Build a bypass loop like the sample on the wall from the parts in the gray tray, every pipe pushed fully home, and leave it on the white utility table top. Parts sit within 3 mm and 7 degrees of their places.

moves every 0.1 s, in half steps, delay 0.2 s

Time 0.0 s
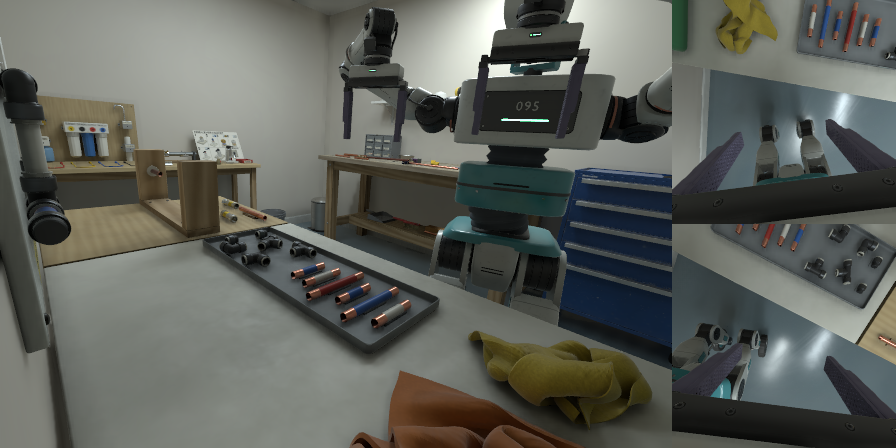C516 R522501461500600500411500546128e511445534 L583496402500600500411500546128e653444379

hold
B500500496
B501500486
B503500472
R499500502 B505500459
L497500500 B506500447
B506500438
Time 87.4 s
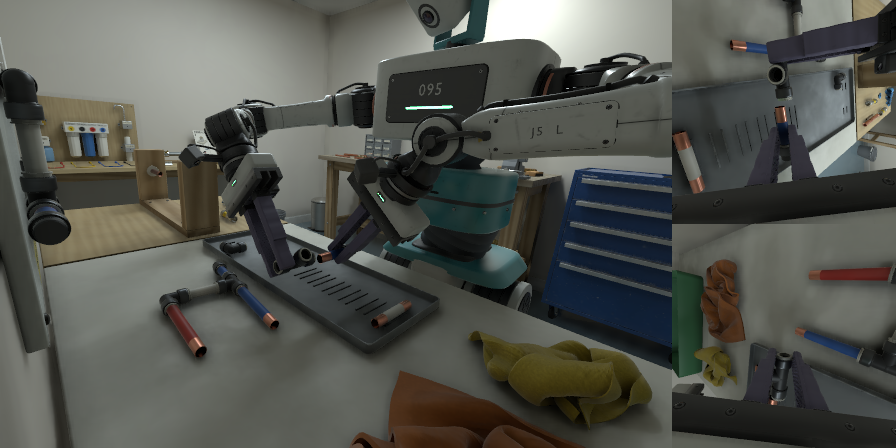C516 R482552360544577454446564555025e442493466 L502551380455577546447436555014e593488306

hold
hold
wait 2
L498500496500502500500
L495500494
R500500500501500498500 L491500489
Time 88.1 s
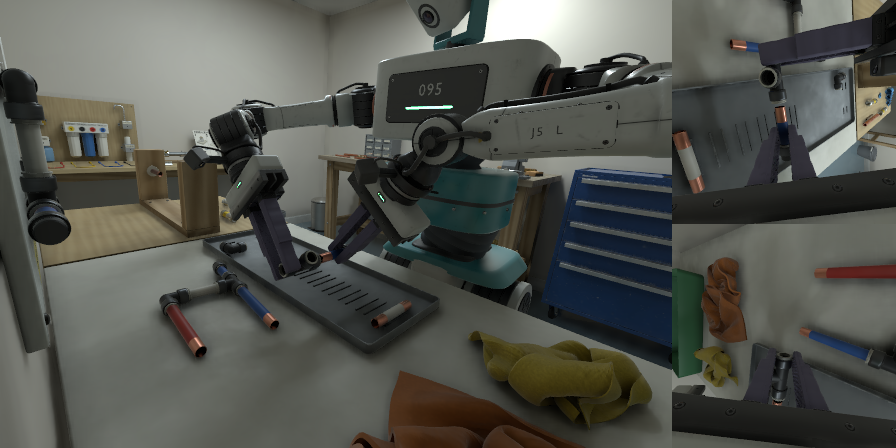C516 R484552359544577454446564555025e442493465 L502551380455577546447436555014e593488306

R500502500 L488500486500498500500
R503502500 L485498484499498502500
R505502504501498498500 L484496481
R506502505502496497500 L484496481498496503500
L484498481
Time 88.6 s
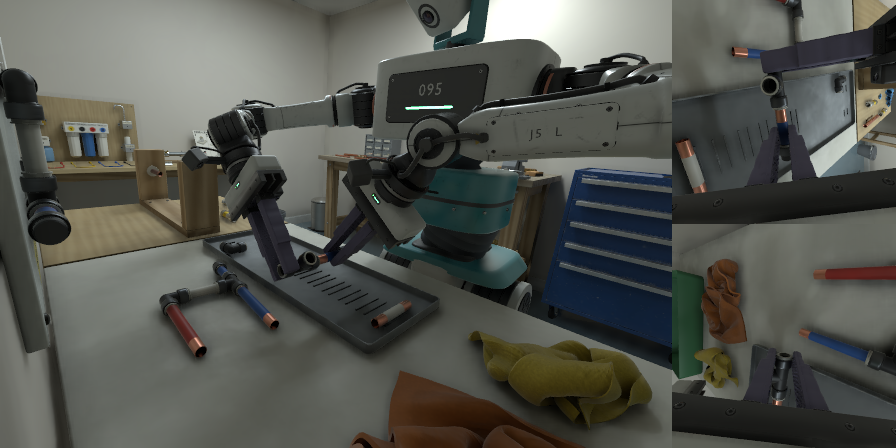C516 R483552359544577453447564555025e442494464 L500551378456577546447436555014e592488306

R513504509
hold
hold
L486496485
L485496484
R517504510505494496500 L484496481496494505500
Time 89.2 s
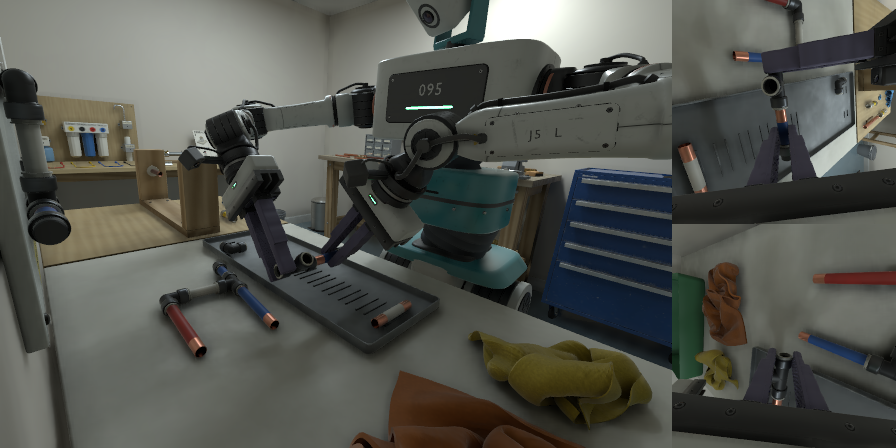C516 R482552358544576452447565555025e442494464 L499551377456577547447436555014e592488306

L481496479
L478496476
L474496474
L474496471
L474496471
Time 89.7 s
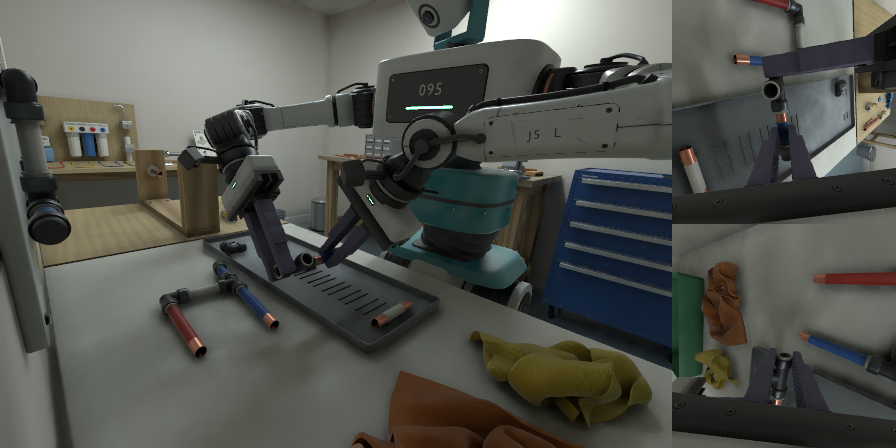C516 R482552358544577453447564555025e442494464 L497551376455577546447436555014e591488306

L474496471
R521506512506494495500 L478496476
L481496479
R521504512 L482494480
hold
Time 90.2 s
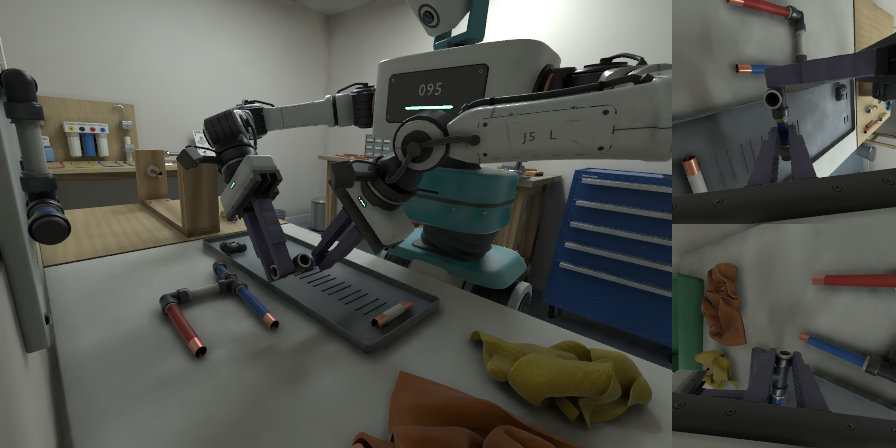C516 R482552358544577453446564555026e442494463 L495551374456577547447436555014e590489306

hold
hold
R521506512505494494500
L482496480
R521506512507494493500
R519506511 L484494481496494505500
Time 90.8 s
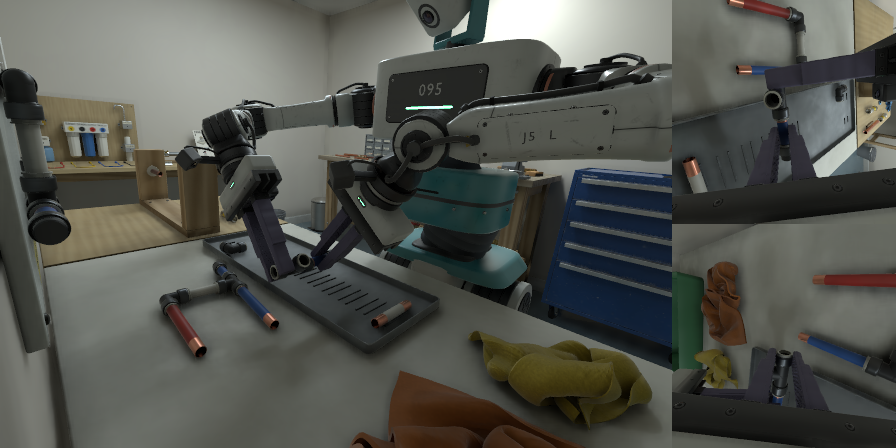C516 R482552358545576454447564555025e442494463 L495551373456577547447436555014e590489306

R519506511506494495500 L482494480
R519504511
L482496480
hold
hold
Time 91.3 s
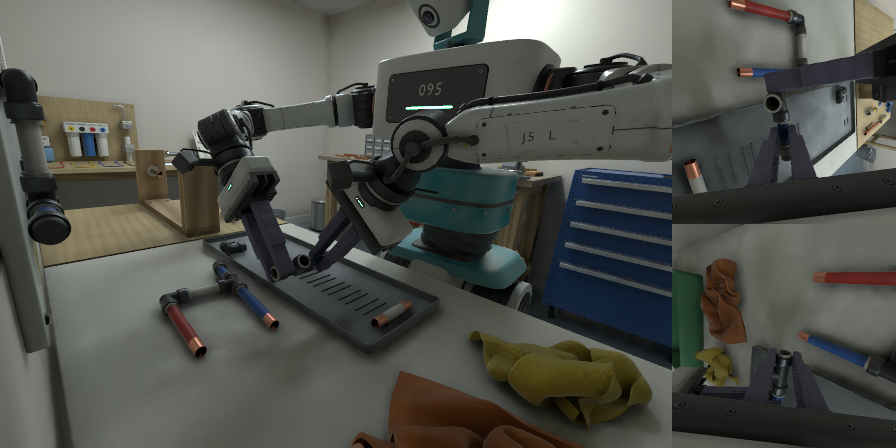C516 R482552358547577456447564555025e442494462 L494551373456577546446436555014e590489306

R519504511 L486494482
R517504510 L489494485
R514506505 L493496490
R509506501 L495496494e504490498
R504504501 L498494496
R502502501 L498494499498498503515
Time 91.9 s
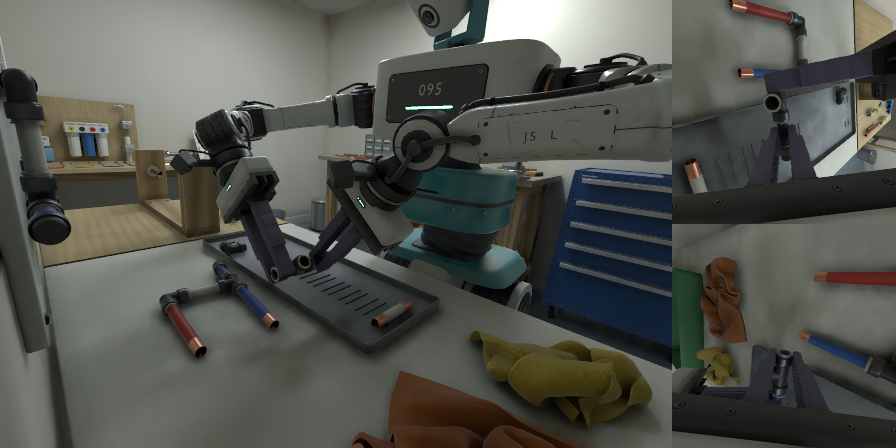C516 R482553357548577457447564555025e442495460 L494552372454577545446436555014e591488306

hold
hold
hold
hold
hold
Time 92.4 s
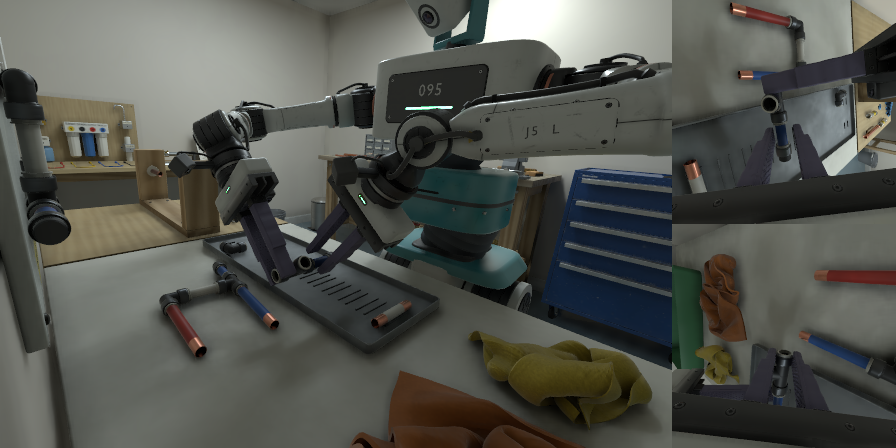C516 R482553357549577458447564556025e442495460 L494551372453576544447436555029e591487306

R493498507 L514492488
R485496514 L529480474
R479494522 L547474462496500495500
R476494527 L564478455489500487500
R473494527 L579494456481502479500
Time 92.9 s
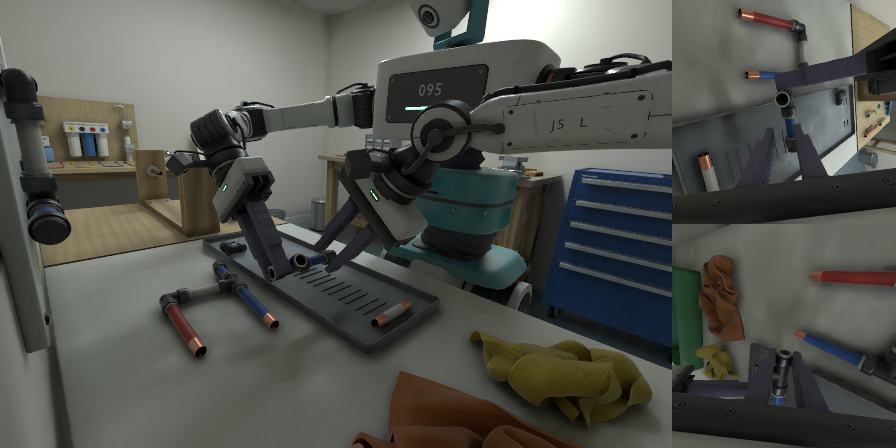C516 R479553360549577458447564556025e442495463 L500547367454578543445437555029e599485305

R474494528e498498516 L590512457472502470500e522460501
R474494528e497490528 L595524458467500464500e503458500
R475494524500502500500 L594528462465500460500e484466501
R479496515503510502500 L589528468467500461500e474470501
R484500505508520506500 L580526471467500464500e464476501
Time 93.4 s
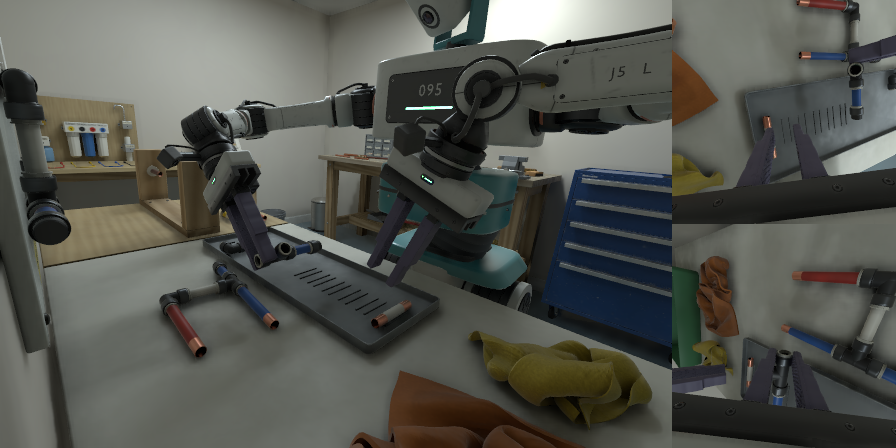C516 R473551367549577458447564556025e442493469 L522549356475594523434466567029e605477305

R489502495515540511500 L558520481474500471500
R492506484521558515500 L533512492484502481500
R499506474525564513500 L512506501493502490500
R507506470527566510500 L496504509
R511508468530570507500 L485504517
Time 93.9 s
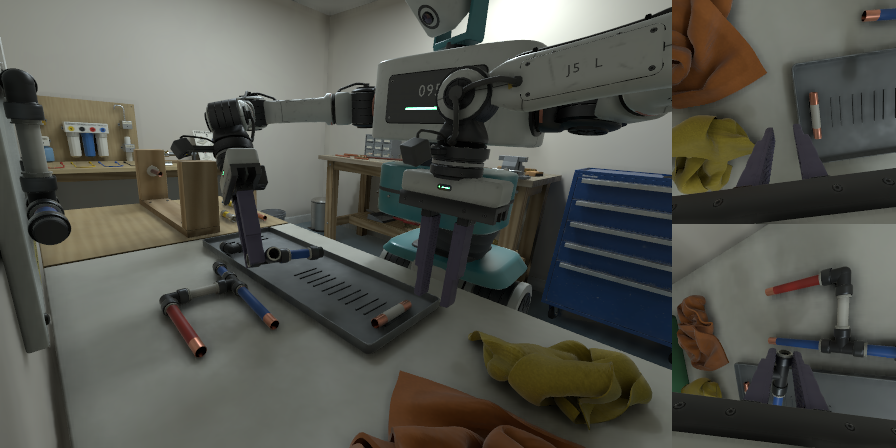C516 R469552366525586455466551579025e441488471 L538554351499600501430499571029e598472305

R517508466532574503500 L478506521
R524510460532576496500 L474506526
R530510458532576493500 L473504527
R534508460530572489500 L472504529
R535508461525568486500 L474506528
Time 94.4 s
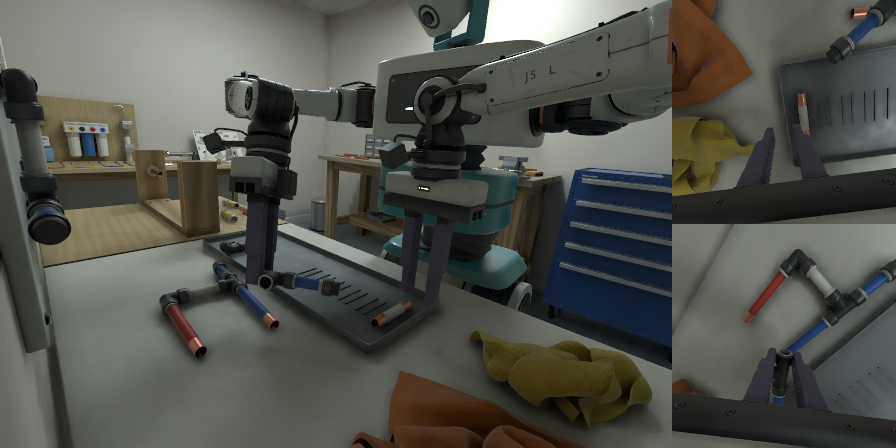C516 R475555355497598481534519592025e448481436 L532556357501600500430500571029e586473307

R532508466518554488500 L477506525
R524504473511536491500 L482504519
R513500485505518494500 L489502512
R506500495500506497500
hold
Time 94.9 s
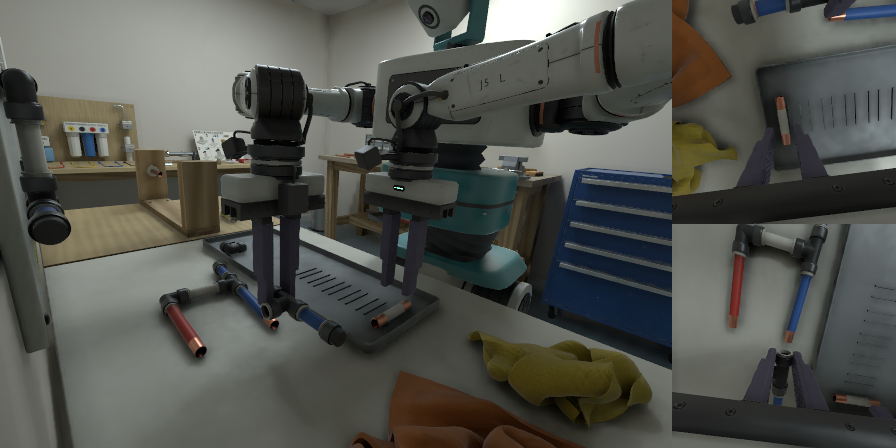C516 R482557347501600498571500571025e458482420 L526557362501600500430500571029e577474309

hold
R498506499 L500508500
R498518499 L500518500499498502500
R498532499 L501528498
R498540499 L500534500e494512501
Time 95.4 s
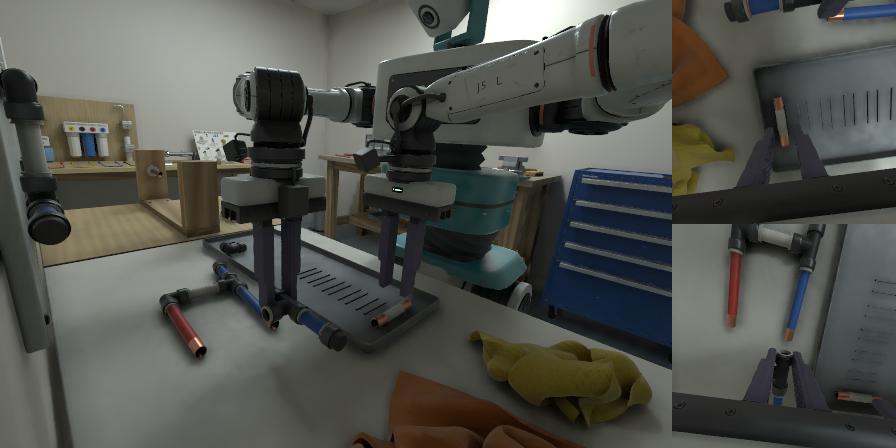C516 R482559346502600498571500570025e459484419 L526559363500600500430500571029e577475309

R498540499497500500500 L500534500
R500534500 L502530501
R500522500 L500522500
R500512500 L500512500
R500506500 L500506500
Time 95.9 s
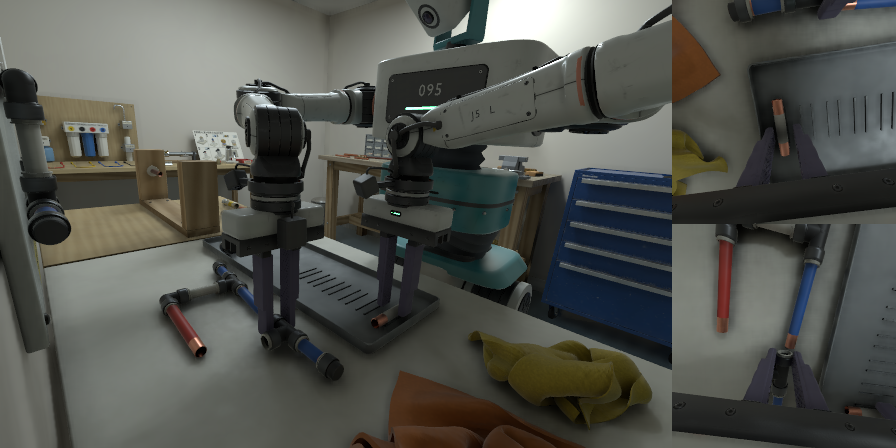C516 R482569346501600497571501570025e459488419 L526567363500600500429500571029e575479310

hold
hold
R500500500502500501512 L500498500500500500471
hold
L500500500
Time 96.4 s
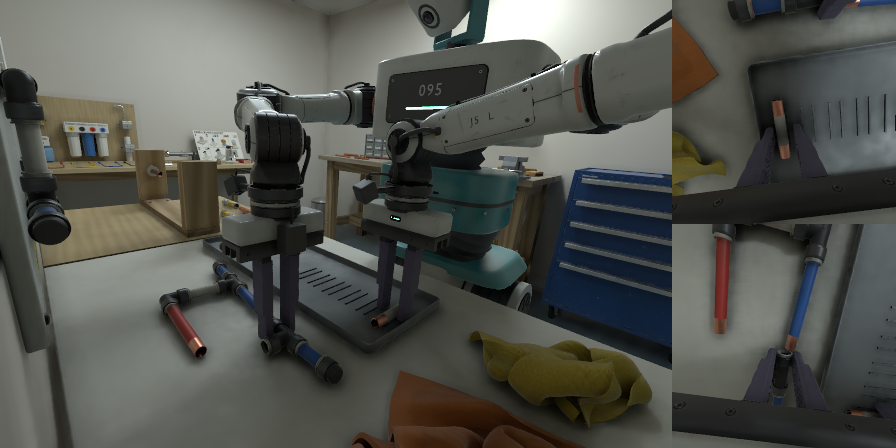C516 R482569346501600497571501570025e459489419 L526568363500600500429500571029e575479310

hold
hold
hold
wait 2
R500484500 L500486500
R499468502500498500500 L500470500
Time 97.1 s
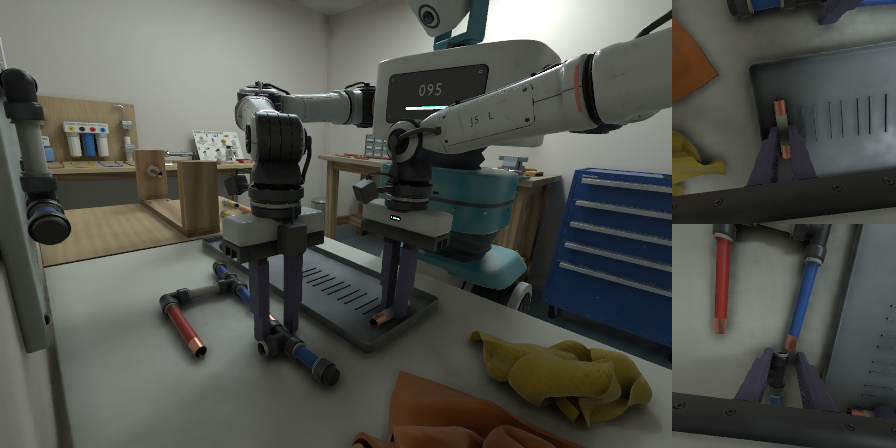C516 R482569346501600497571501570037e459489419 L526568363500600500429500571014e575479310

R494456515500492500500 L496454502503500502500
R485452534502482501500 L491448509505500506500
R471462561502464504500 L484460515510500510500
R460480587504446505500 L473476520515500516500
R451494602505438506500e450482582 L470488525519500518500
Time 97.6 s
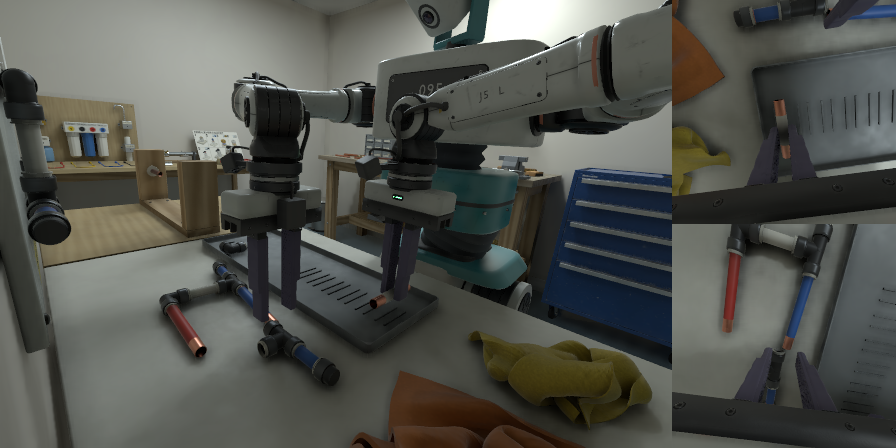C516 R480560350501600498566501575037e456484422 L525559364497600502429497571014e578475309

R450498607505436506500e456482592 L468492527520500520500
R449500609504434508500e462482601 L468492527520500520500
R446500609504432508500e469486608 L467492525519500521500
R449500609504432508500 L467492525519502521500e522516496
R447498607501434508500 L470490525520502520500
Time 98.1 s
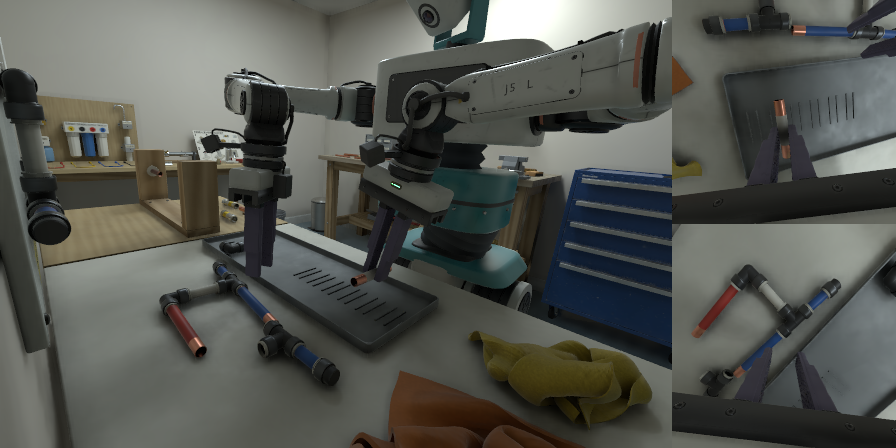C516 R467558377494600499514502599037e444479447 L517555370481596519432473568014e585479307

R447498607499434509500 L470490525520500520500
R451500605499434509500 L468492527518500520500
R452500601500436507500 L470492525518500520500
R455500593500440507500 L472490522519500518500
R467500570499454504500 L479492515513500512500
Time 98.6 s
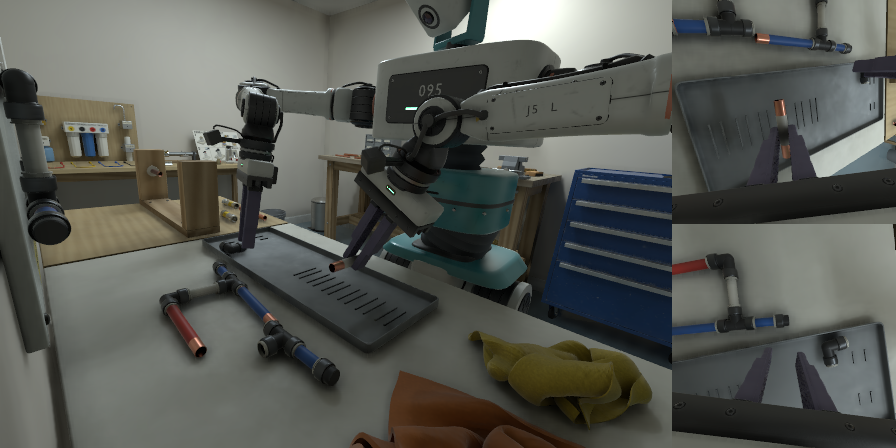C516 R453557407489599492451502587037e442478484 L508552378463586536440448561014e591485306

R480500545500472503500 L487496511509500509500
R489500522500486503500 L494498505
hold
hold
hold
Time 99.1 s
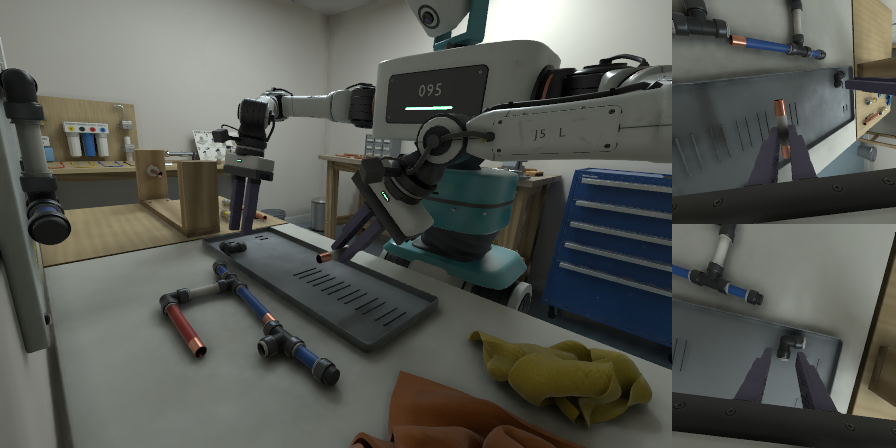C516 R445557424488598486423500564037e451480508 L504551382454576546447435555014e594490306

R502512501
R502524501501502498500
R503538500
R503546500
R502538501
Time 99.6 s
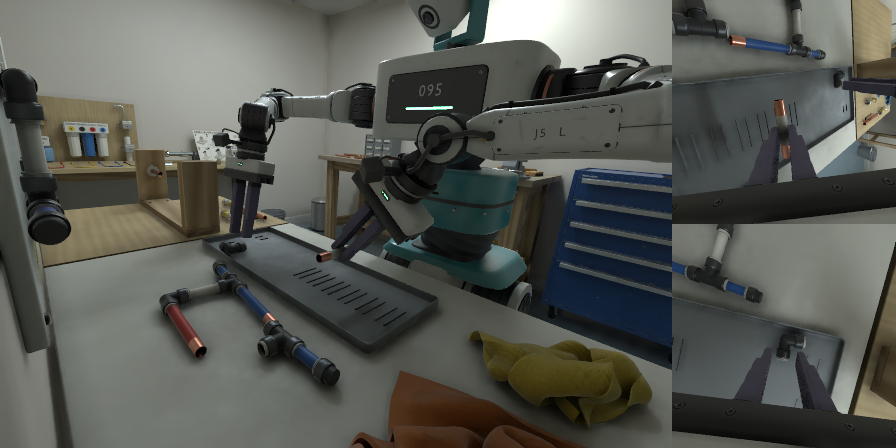C516 R446561424489598487424500564037e450481506 L504550382454577546447436555014e594489306

R500524500
R500512500
hold
hold
R500498500500500500463
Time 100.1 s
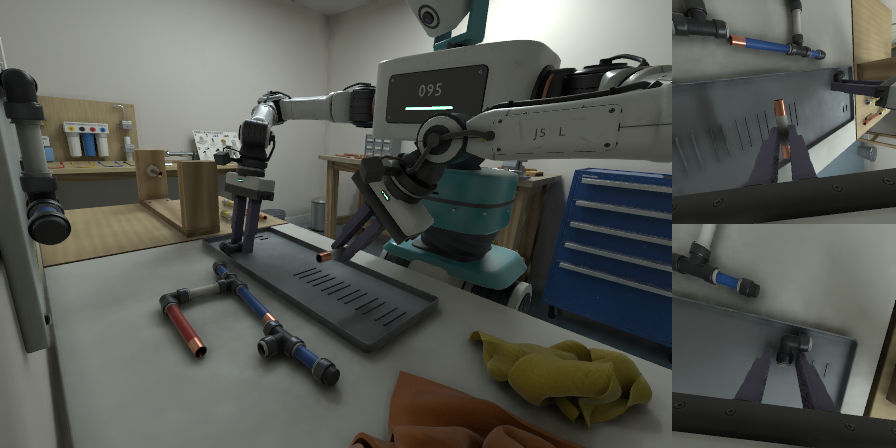C516 R446568424489599487424500564037e449482505 L504551382455577546447436555014e594489306

hold
hold
hold
hold
hold
hold
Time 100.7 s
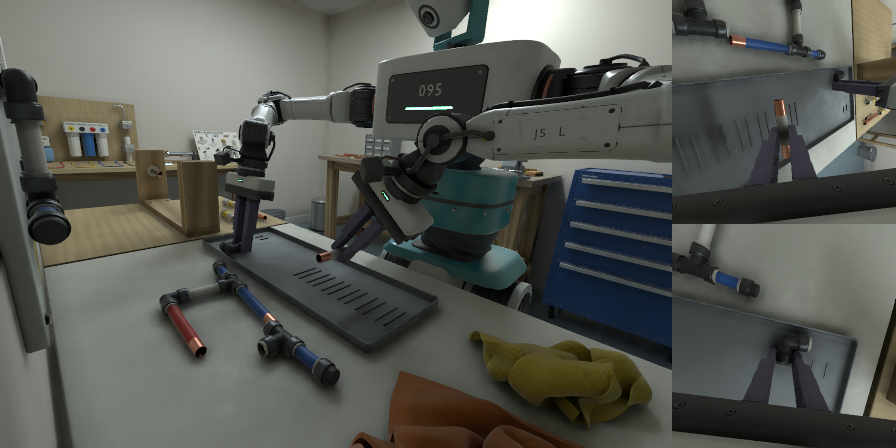C516 R446568424489599487424500565025e449482505 L504551382455577546447436555014e594489306

hold
R500480500
R502458497
R513440485496502495500e500480500 Le500500500
R526432467492502487500
R546442440485504479500
R565462416479506475500 L500502500
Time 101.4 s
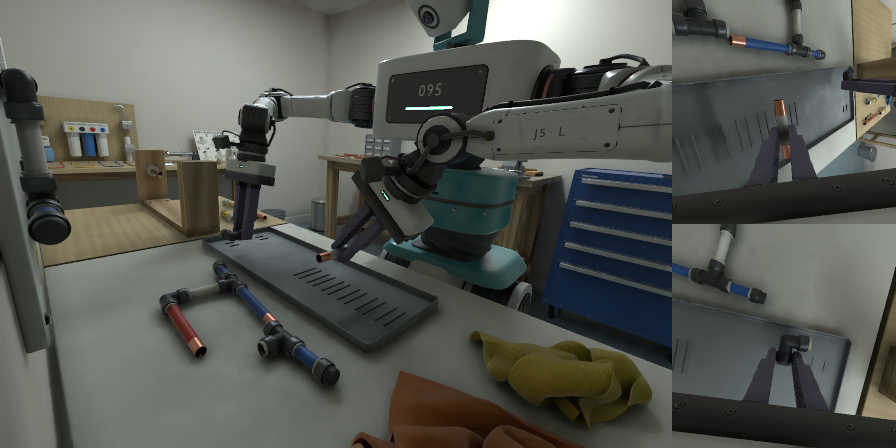C516 R449556420493598484424506565025e449479505 L504550382455577546447436555014e594489306

R576474402474506471500
R577480397472506467500
R578484396471506469500e484504454
R578488396469506471500 L500500503
R575494399471506472500
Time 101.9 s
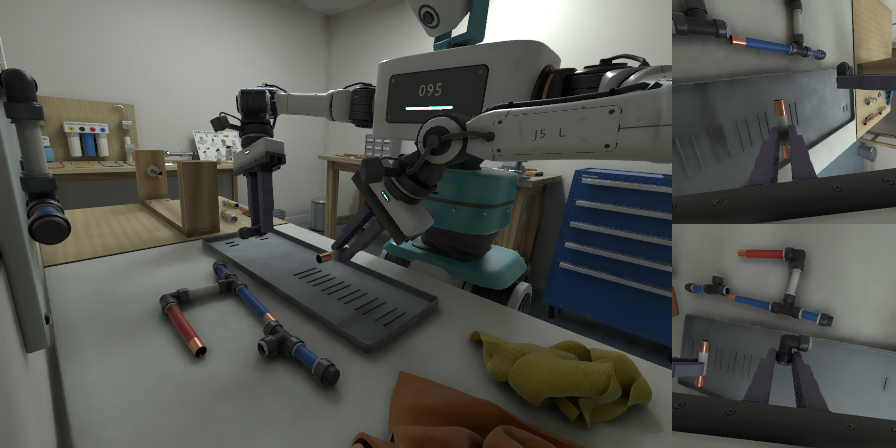C516 R467549397516592464433537565025e445479496 L504551382455577545447436555014e594490306

R574500408473506476500
R570510427480504483500
R563518447487502491500e493518448 L500500500
R546520467
R528516481 L500500500
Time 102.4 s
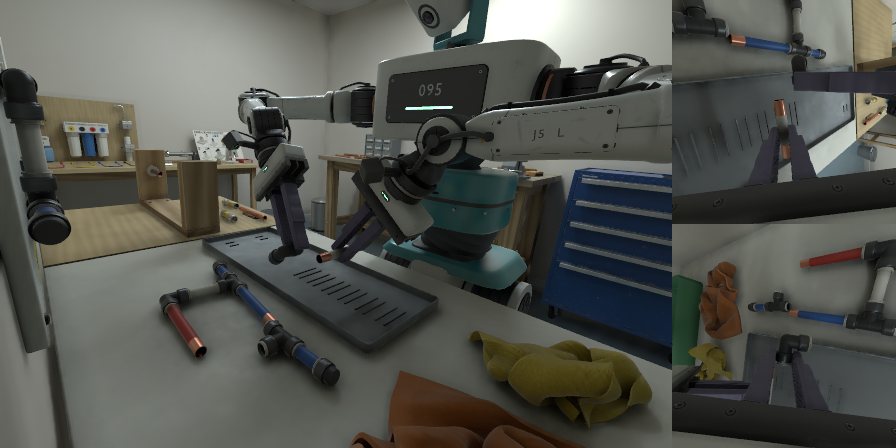C516 R489550371532576444447564556025e441485479 L504551382455577546447436555014e594490306

R515510493 L500500500500502500500
hold
hold
hold
hold
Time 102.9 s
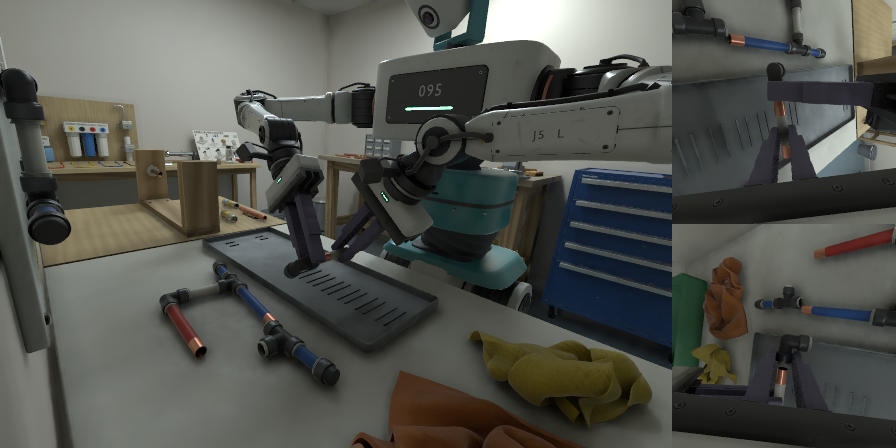C516 R493552369532576443447564555025e441486474 L504551382455577546447436555014e594490306

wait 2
L497500498501498498500
L493500493
L488500486
L483498483
L480500480
R500500500 L481500482
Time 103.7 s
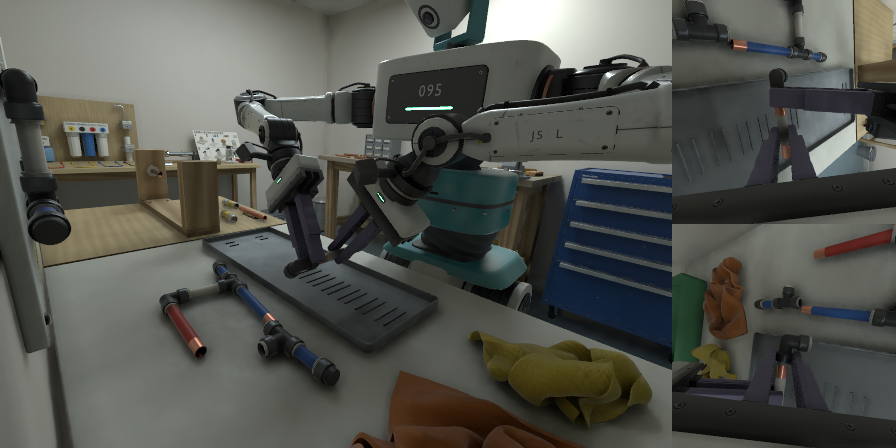C516 R493552369532576443447564555025e441486475 L501551379455577546446436555014e593490306

L488500486
L491500491
L495500496
hold
hold
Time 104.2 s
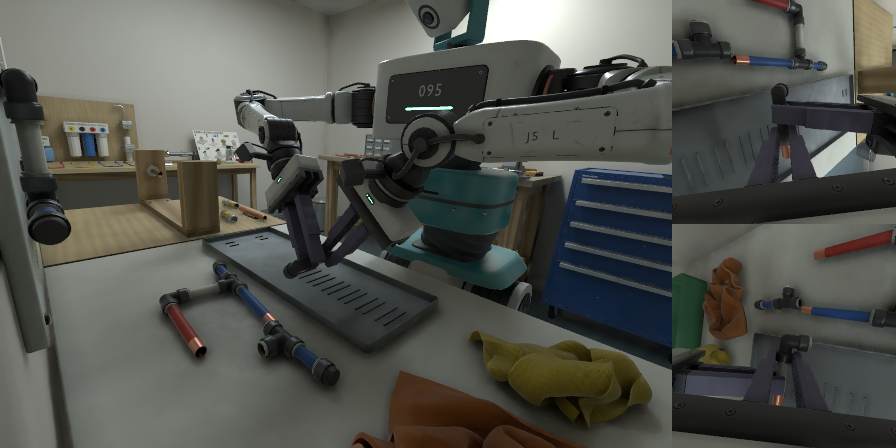C516 R492552369532576443447564555025e441486474 L498551376455577546446436555014e592490306

hold
L500500500500500500515
hold
hold
hold
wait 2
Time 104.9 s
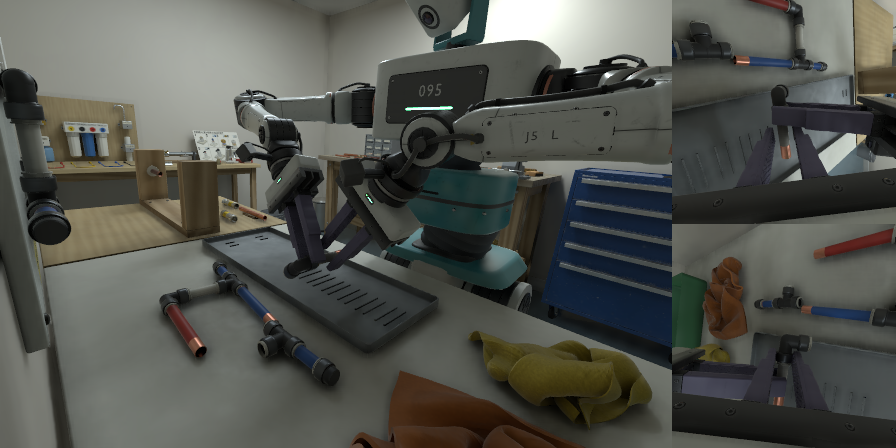C516 R493552369532576443447564555025e441486474 L498551376455577546446436555029e592490306

L510492493e515488496
L517484483
L524476473
R498500496502500501500 L530472472
R490502480506498505500 L528478476
R477506461510498510500 L520488480
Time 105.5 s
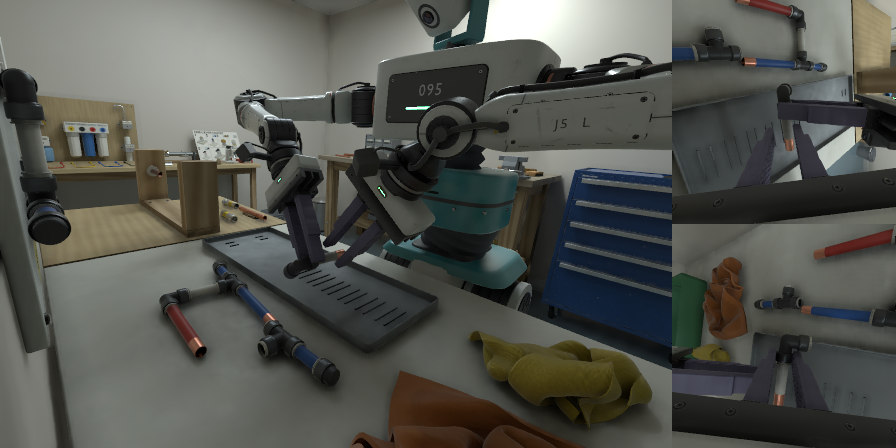C516 R492552368532576443447564556025e441486474 L503546371455577546446436555029e599487305

R465510440517500517500 L512496484
R455512423522500524500 L508502486496500499509
R452510413524498525500 L501510481488498496500
R450510412524498525500 L493516473479496495500
R447510413524500528500 L483524465470494493500
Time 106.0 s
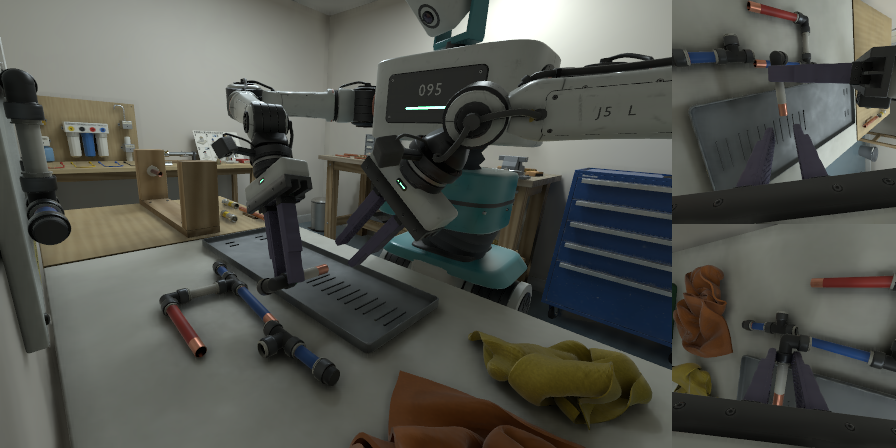C516 R482555351519589459437543564025e443482448 L506545366456579542445439557029e603485305

R447510413524500528500 L476528458463490490500
R453508419520500524500 L475528460463490490500e436474503
R457508430516500522500 L475524467466492493500e435478508
R462512440515498521500 L473522468466492493500e432486512
R469520451512498518500 L472524467463492493500e422484520
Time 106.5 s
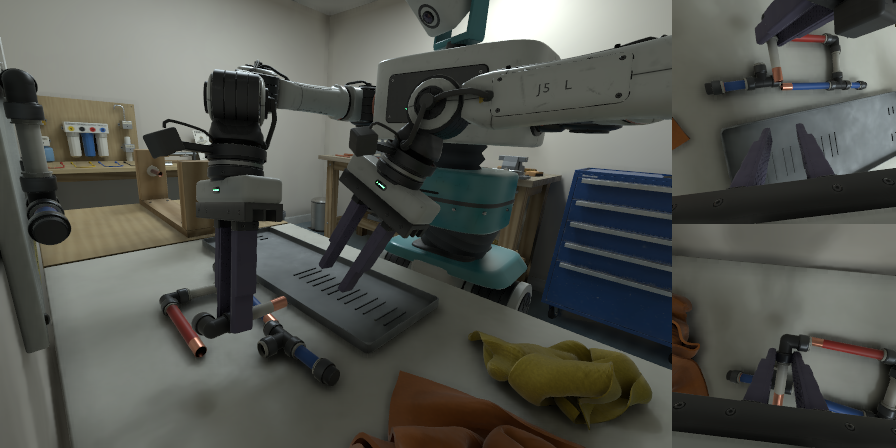C516 R470557330501598479430516570025e457479421 L501552357460590515438461568038e592481306

R475530462509500514500 L469524468461492492500
R487536481505500511500 L468522469461492492500
R495542496 L471520472464492491500
R496532502 L477514481474494496500
R499520502 L483508490484496498500
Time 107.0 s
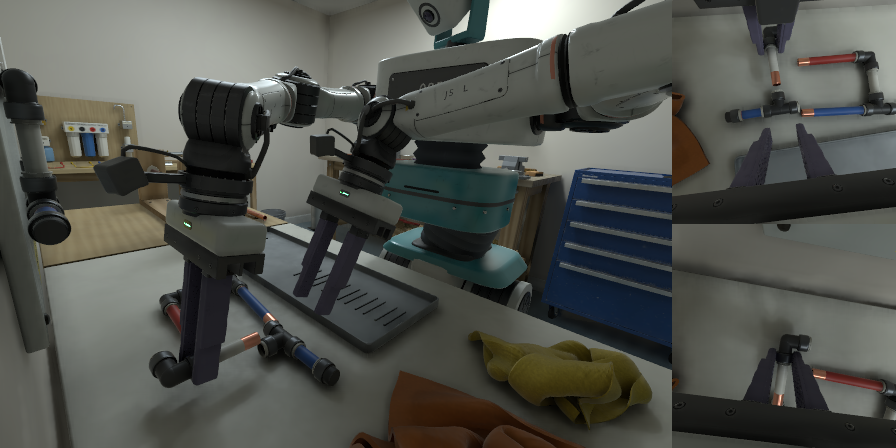C516 R465564320489599488428500570025e479485402 L492559348467592479430491571038e570477312

R500508500
L498500499498500499500
hold
hold
L500508500
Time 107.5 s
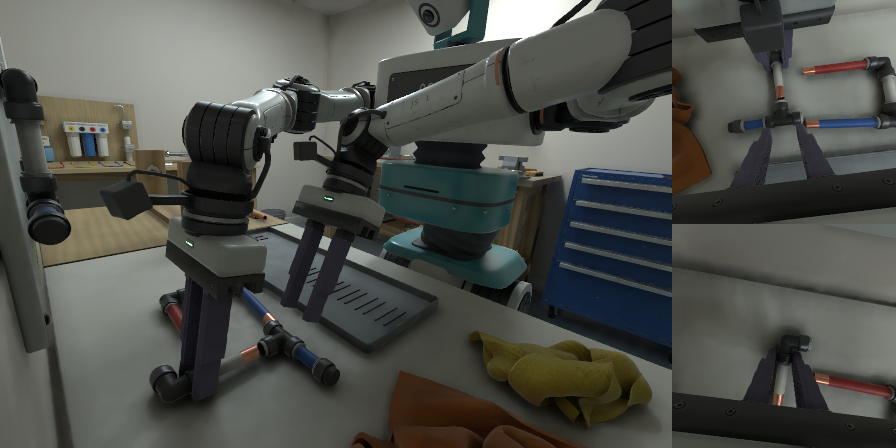C516 R464568320488599488428500570025e479488402 L489560346470590469428500570038e561477316

R500500500 L500516500
L500528500499500502500
L500536500
L500530500
R503498500500502500500 L500520500
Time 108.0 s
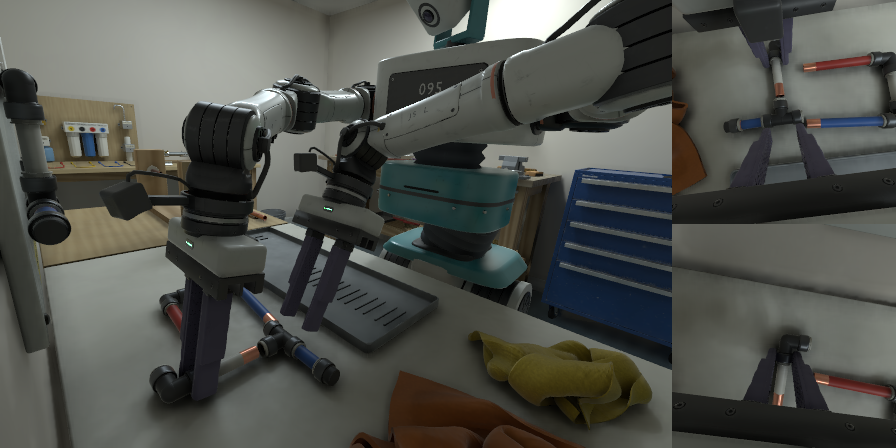C516 R464568320488599488428500570025e479488402 L489565346469590468429500570038e561480317

R505498504
R505500506
R507502507 L500500500
R507502507
R505502506
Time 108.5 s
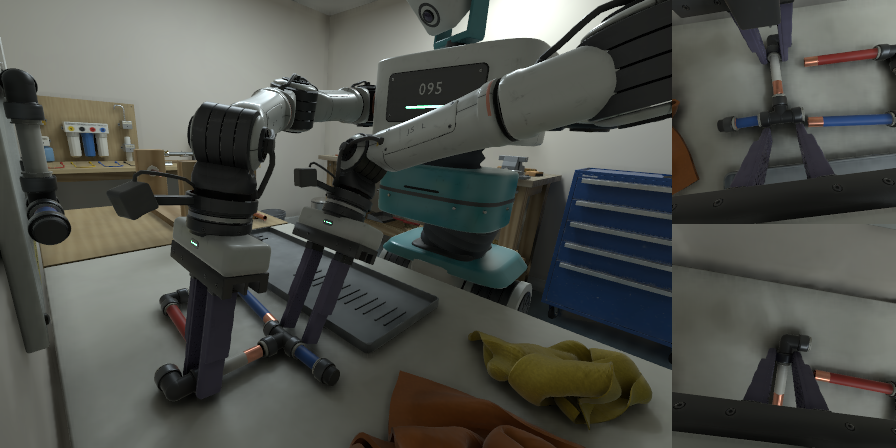C516 R465569321488599488429500571025e478487403 L489568346469590469429500570038e560483317

R505502506
R511504508 L500498500
R515504513
R517504515 L496498495
R517504515 L496498492
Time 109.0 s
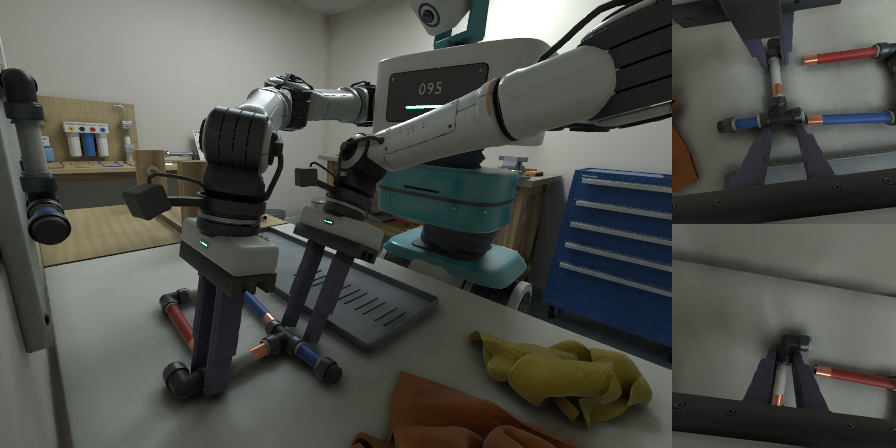C516 R467569323487598487429500571025e475487405 L490568346469590469429500570038e560483317

R516506512
hold
R513504507
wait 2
R513504509
R516504512
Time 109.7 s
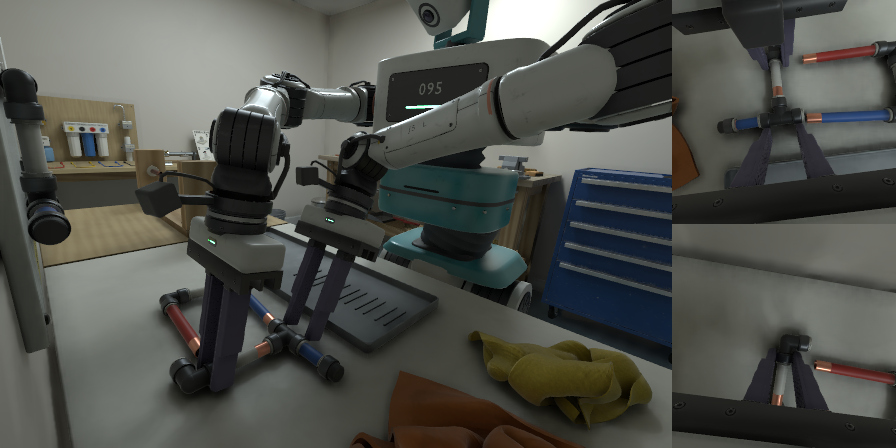C516 R468569324487598487429500571025e473486406 L490568347470590469429500570038e561483317

R519506514
R523506519
R525504520
R525504520
R522504518
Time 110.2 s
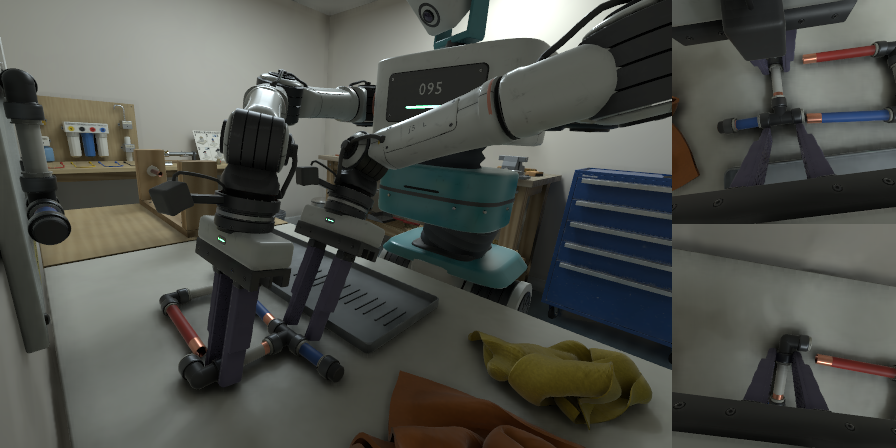C516 R470569327487598486429500571025e470485408 L490568347470590469429500570038e561483317

R518504513
hold
hold
R513506507 L494500488
R509506504 L496500492e496494502
R507504500e507502493 L498500496
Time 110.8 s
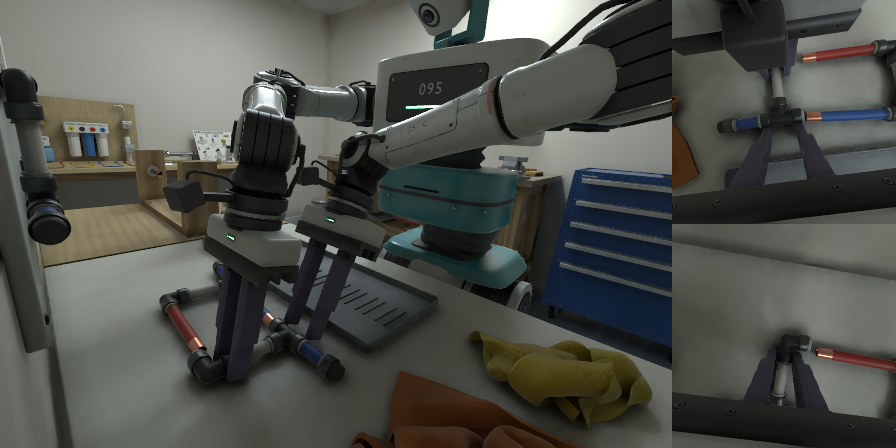C516 R471569328487598486429500571025e469484409 L490568347470590470429500570038e561482317

R504504498e508498496 L501500498
hold
hold
hold
hold
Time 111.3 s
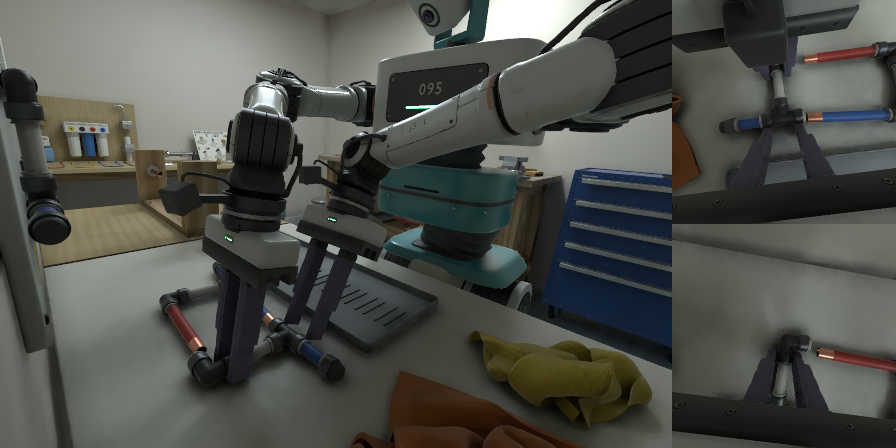C516 R471569328488598488429500571025e470484408 L491568347469590469429500570038e560481317

L502492501
L502480501
L503468502
R503504502 L502460504
R505504504 L502464501
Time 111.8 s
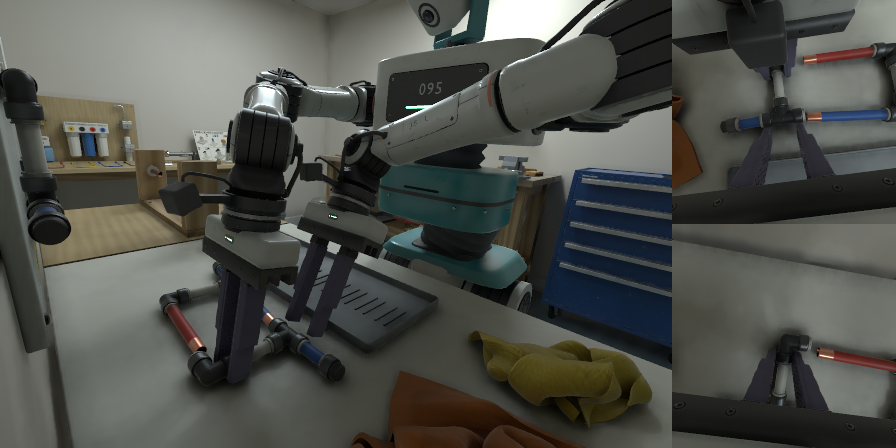C516 R471569328488598488429500571025e470484408 L491565347469590469429500570038e561479317

R506504505501500498513 L502476501
L500488500
hold
hold
hold
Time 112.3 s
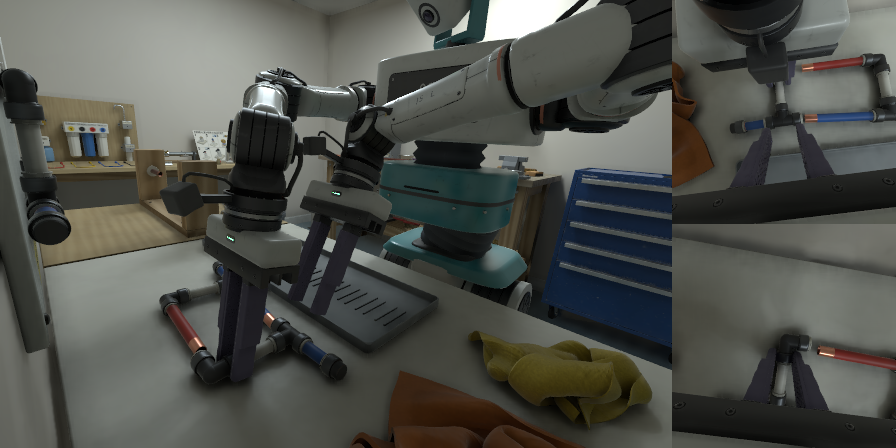C516 R472569328489599488429500571025e470484408 L491558348469590468429500570038e562476316

hold
hold
R498502499
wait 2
R498490499
R497476500498502503488
R497462508499510502500 L502500501
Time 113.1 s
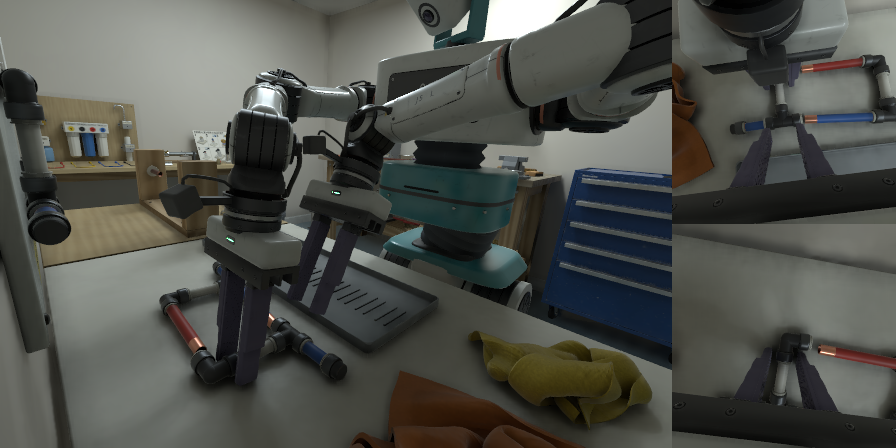C516 R472569328490599489429500571038e470484408 L491558348469589468429500570038e561476316

R495456521502524497500
R491466543506550492500
R490484565507574487500
R489494576507588483500
R489498581505594479500 L500500500500502500500
